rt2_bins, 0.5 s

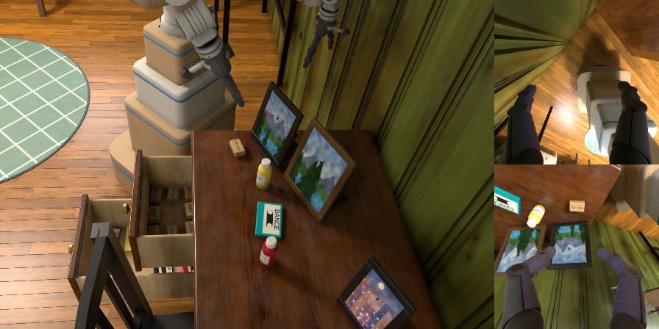R 479 -275 977, 20 37 -91, -88 48 0, 66, tips 0 -42 146, 0 41 146. L 425 244 793, 0 0 -100, 0 -100 0, 126, tips 0 75 146, 0 -74 147. Camera 1013 -960 1709, -37 54 -76, 77 64 8

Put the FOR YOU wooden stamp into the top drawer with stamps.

0 128 128 91 128 128 128 122 128 128 128 128 128 128 128 128 91 128 128 128 0 128 128 128 128 128 128
